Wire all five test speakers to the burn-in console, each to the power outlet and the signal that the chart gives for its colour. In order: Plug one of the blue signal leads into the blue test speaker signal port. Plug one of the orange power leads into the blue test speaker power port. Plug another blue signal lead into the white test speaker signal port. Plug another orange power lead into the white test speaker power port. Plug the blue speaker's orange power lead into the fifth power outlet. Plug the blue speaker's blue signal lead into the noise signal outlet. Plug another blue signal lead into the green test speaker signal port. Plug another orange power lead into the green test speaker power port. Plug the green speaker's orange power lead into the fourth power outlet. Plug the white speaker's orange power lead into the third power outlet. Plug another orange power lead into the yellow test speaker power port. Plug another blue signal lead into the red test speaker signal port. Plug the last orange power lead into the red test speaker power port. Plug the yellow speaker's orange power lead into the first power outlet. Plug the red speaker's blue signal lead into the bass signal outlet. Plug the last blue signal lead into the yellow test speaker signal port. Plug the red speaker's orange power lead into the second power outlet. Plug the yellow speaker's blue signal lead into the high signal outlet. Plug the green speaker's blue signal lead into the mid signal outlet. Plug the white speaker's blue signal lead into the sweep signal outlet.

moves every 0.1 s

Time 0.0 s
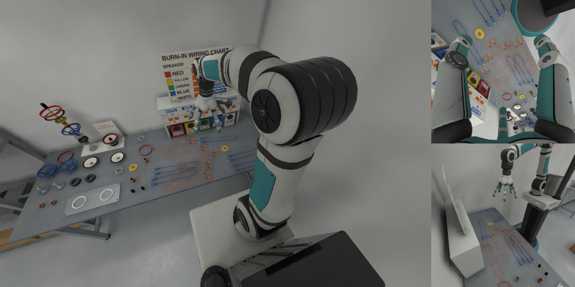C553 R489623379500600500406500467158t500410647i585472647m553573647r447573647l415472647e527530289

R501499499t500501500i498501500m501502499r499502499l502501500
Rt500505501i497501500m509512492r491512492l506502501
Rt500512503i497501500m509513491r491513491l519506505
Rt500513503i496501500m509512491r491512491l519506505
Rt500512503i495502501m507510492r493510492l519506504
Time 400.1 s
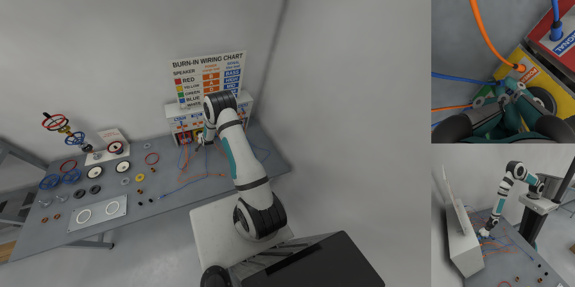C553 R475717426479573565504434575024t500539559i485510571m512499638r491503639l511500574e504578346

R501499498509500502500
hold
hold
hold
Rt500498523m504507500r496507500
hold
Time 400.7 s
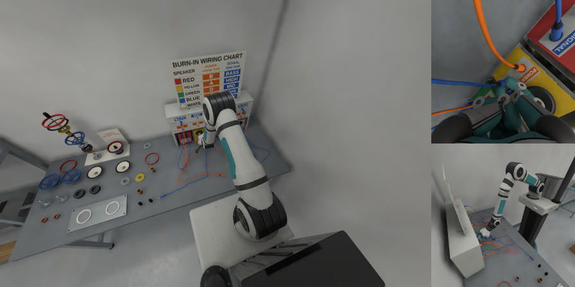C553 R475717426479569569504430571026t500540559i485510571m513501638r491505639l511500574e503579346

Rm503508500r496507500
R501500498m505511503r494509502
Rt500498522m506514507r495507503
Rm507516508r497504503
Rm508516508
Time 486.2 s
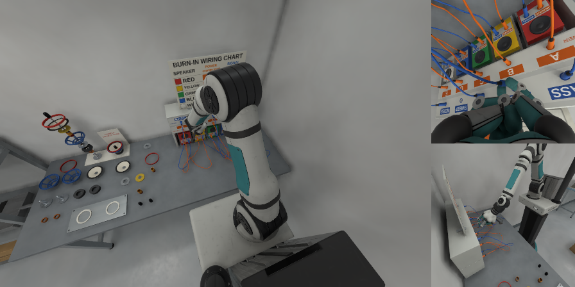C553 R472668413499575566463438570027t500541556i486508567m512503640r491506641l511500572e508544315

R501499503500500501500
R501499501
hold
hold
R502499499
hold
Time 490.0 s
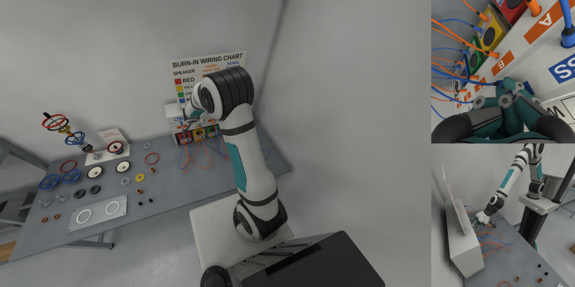C553 R469666424502575566499434575026t500542555i486508566m510497637r490504639l513500570e506548320

R501499498508498504500
R501499498505499503500
hold
hold
hold
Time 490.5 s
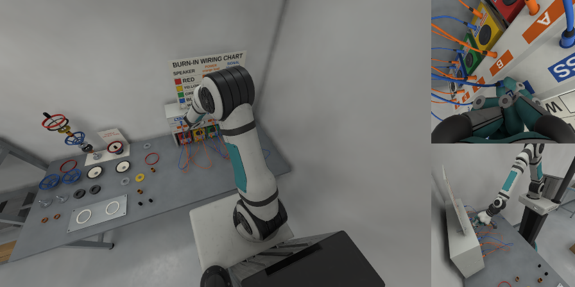C553 R469666423498570571500429570026t500542555i486508566m511498637r491505640l513500570e506547319

Rt500497519m506508502r495507500
Rm503511503r497508500
Rm502512503r497508500
Rm505515507r495510503
Rt500497518m506517508r497505503
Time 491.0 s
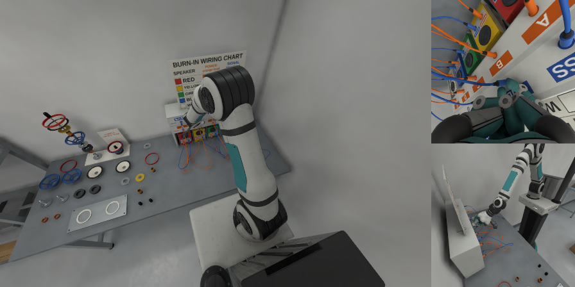C553 R469666423498570571500429570034t500543555i486508565m512506639r487513640l513500570e506547319

Rm506518508r498502503
Rt500497519m506518507r500499502
Rm506518507
R501498503m507517507
Rm508517507
Rm509516507
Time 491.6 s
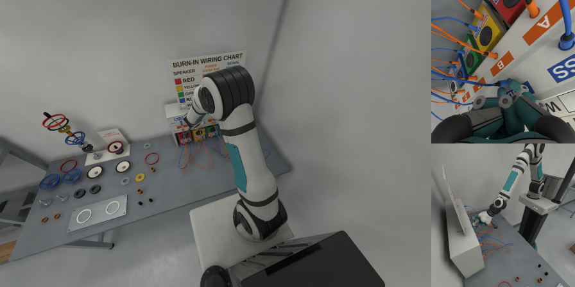C553 R469666423498570571500429570038t500543555i487508565m514511643r486515643l513500570e506547319

Rt500497518m510516506
R501498504500500500500m511515506
R501498503500497499500t500497519m512515506
R501498502500494497500m512515506
R501497502500492495500m512514506
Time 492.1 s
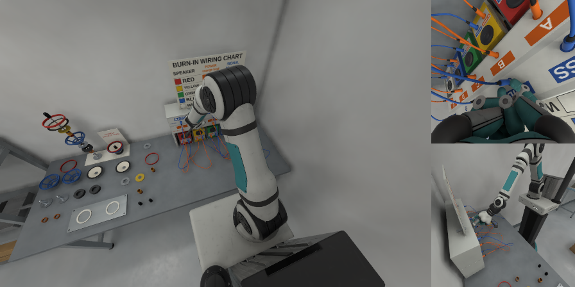C553 R470666423496570571493428570040t500543555i487508565m516513645r486515643l513500569e506547319

R501497502500490494500t500497518m512513505
R502498501500489494500m510512504
R502498500499489494500m507510502
R503499499499490495500m503507501
R504499497500491495500m497502499
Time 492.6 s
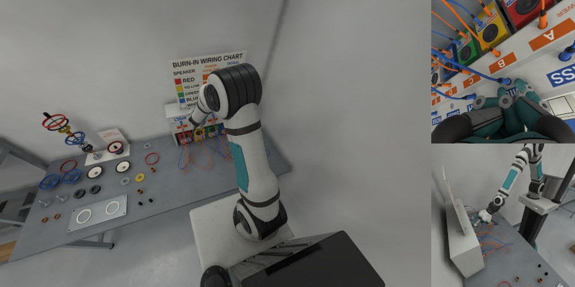C553 R470665422489571570473430566046t500543555i487508565m522519646r486515643l513500569e509545318

R505500491500495497500
R505501487r501499500
R505502486r502500502
R505503488500499500500m500500499r503500502
R504504491r503500502
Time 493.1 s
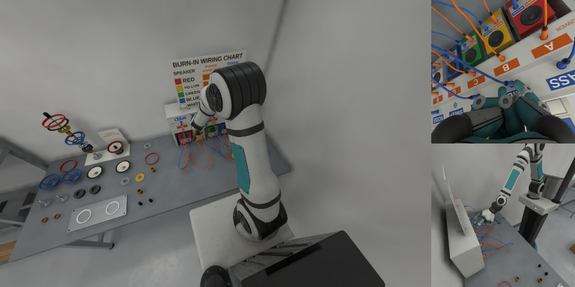C553 R472667416488571569469431565044t500544554i486508564m519519645r488515645l513500569e510544316

R503503495500500500500r502500502
hold
R502500499
hold
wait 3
R502499500
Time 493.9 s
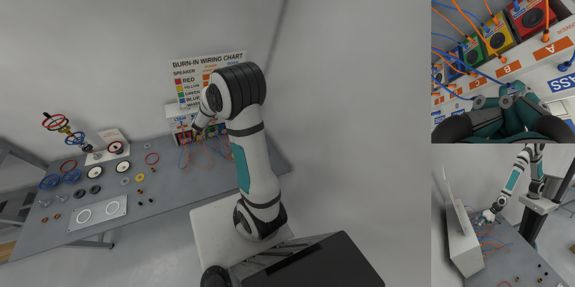C553 R472668416488571569469431565043t500543554i487508565m519519645r489515647l513500569e510544316

R503499500
hold
hold
hold
Rm491496501
hold
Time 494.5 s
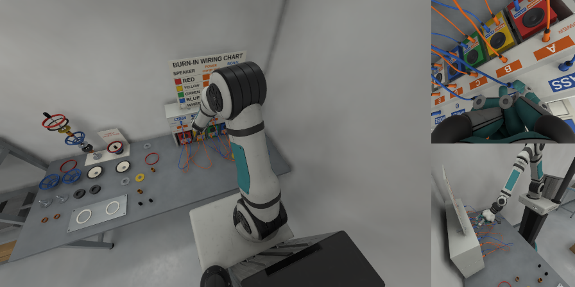C553 R473668416488571569469431565043t500543554i487508565m518519645r489515647l513500569e511544316

Rm492495501
Rm497497501
Rm498498501
Rm498498500
Rm499499500
Rm499499499
Rm499500499
Rm499500498
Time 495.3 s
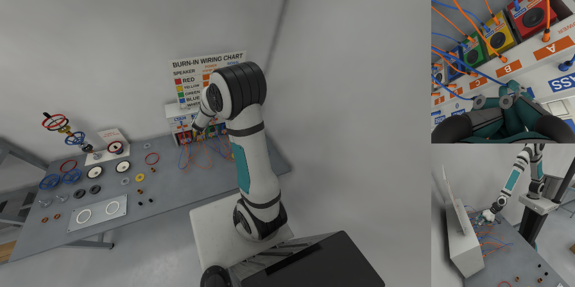C553 R473668416488571569469431565037t500543554i486508565m511514647r489515647l514500569e511544316

Rm499501498
hold
Rm500502500
R500499501m500501502
R498499502m500500502
R498500502t500497518m501500502
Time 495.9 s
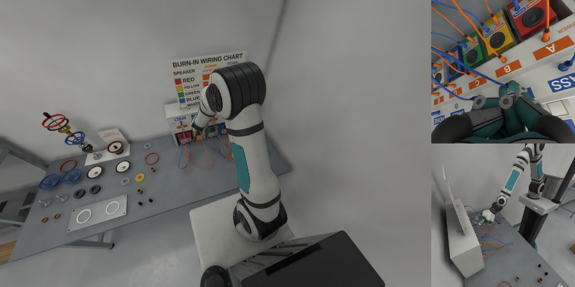C553 R472668416488571569469431565038t500543554i486508564m511515646r489515647l514500569e510544316

R500500501
Rt500496518r501501500
Rr502502500
Rm494494499r507494499
Rm492490496r509491496
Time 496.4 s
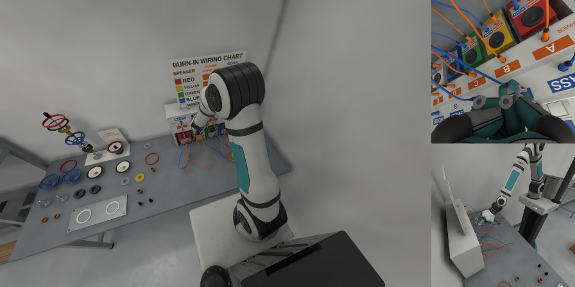C553 R472668417488571569469431565034t500543554i486508565m511513647r490512647l514500569e510544317

Rm492491495r508492496
Rm495497497r505497497
Rm496501499r505500498
hold
Rm495501499
hold
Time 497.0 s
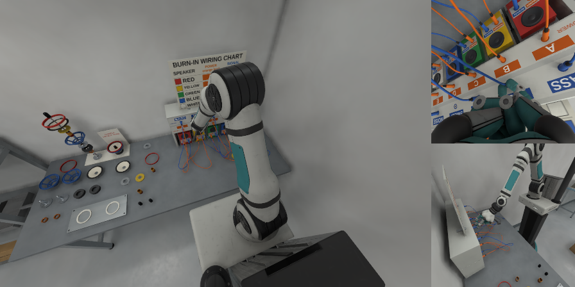C553 R472668417488571569469431565031t500543554i486508564m509510646r491510646l514500569e510544317

hold
hold
R501498502
R500496504
R499495507
R498495509500500500500
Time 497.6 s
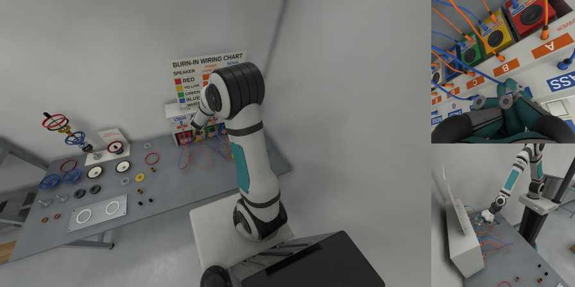C553 R471667418488571569469431566027t500543554i486508565m509505644r491505644l514500569e510544317

R498495510r505503500
R498495511m496507502r505506501
R498496511m497509503r504508502
R499496511m497510504r503509503
R499496509t500497517m498511504
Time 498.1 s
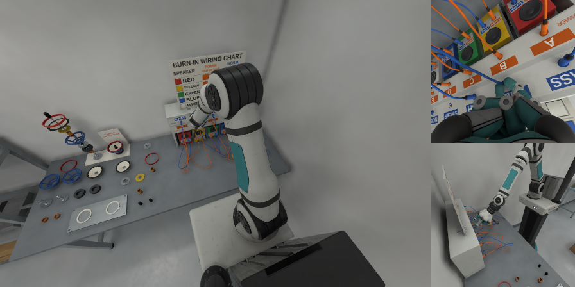C553 R470666421488572569469432566025t500543554i486508564m509501642r491501642l514500568e509545319

Rm498513505r502511505
R499497508
R500498508
hold
hold
R500499505
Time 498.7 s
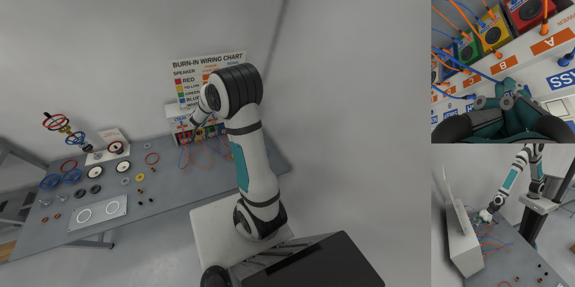C553 R470666422488572569469432566026t500544554i486508564m509501642r491501642l514500568e509545319

R501500502
R502501499
R503501497
R503501496t500496516
R503500496m497506502r503505501
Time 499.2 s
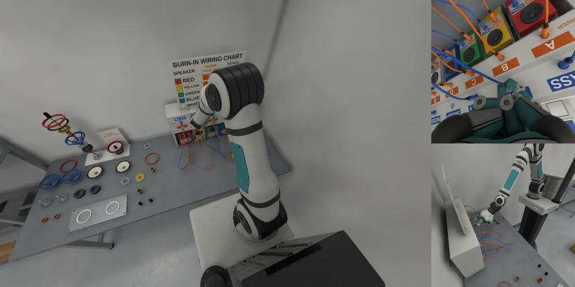C553 R471667419488571569469431566031t500544554i486508564m510509646r491509646l514501567e510544317

Rm496503500r504501500
Rt500496517m496500499r504498498
hold
hold
Rm505507500r495507500
hold
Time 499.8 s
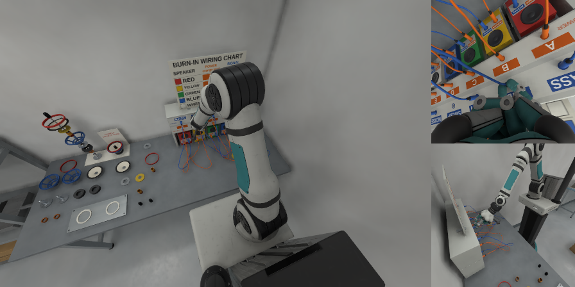C553 R472667418488571569469431566033t500544554i486508564m510511646r490510646l514501568e510544317

Rm504507500
Rm504507499r496507499
Rm504507500r495508500
Rm503506501r497506501
hold
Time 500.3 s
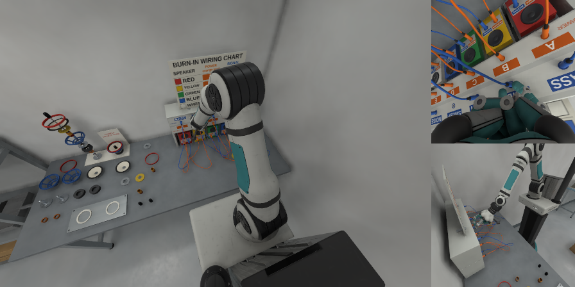C553 R472667418488571569469431566050t500544554i486508564m517521646r483521646l514501568e510544317

hold
hold
R502498498
R502497496
R503493492
R505488488
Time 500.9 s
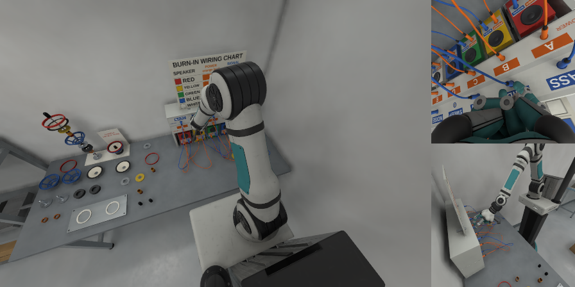C553 R472666417488571569469431566051t500544554i486508564m517523647r483523647l514501568e511543315

R508484482499499499500
R512484476498497497500
R519490472497493494500
R527499470495488491500
R534510470492483489500
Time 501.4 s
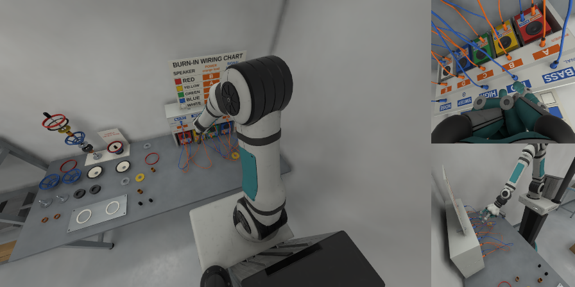C553 R480661404487575565457437565052t500545554i486508564m517523647r483523647l514500568e518536304

R538519471490479487500
R540525472489476487500
R541527472489475489500
R539526474490477492500
R535524476492480495500
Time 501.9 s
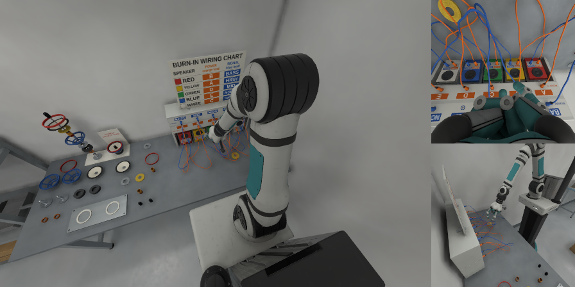C553 R499673389481588543422460548052t500545554i486508564m517523647r483523647l514500568e525535304

R532522478493481497500
R535525475493479498500
R540527473492477499500
R542529472490477501500
R542529472489477502500
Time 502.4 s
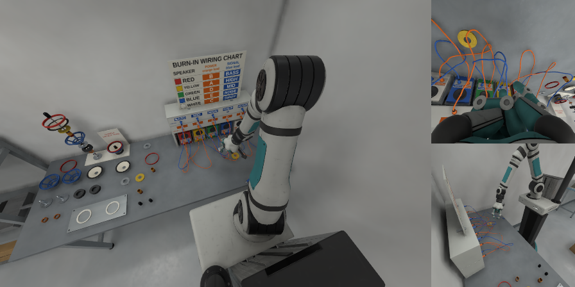C553 R518686375470593520408466519052t500544554i486508564m517523647r483523647l514501568e535539314

R541529472489476504500
R540529472489475505500
R540530472489475506500
R540530472489474507500
R540530473489472508500
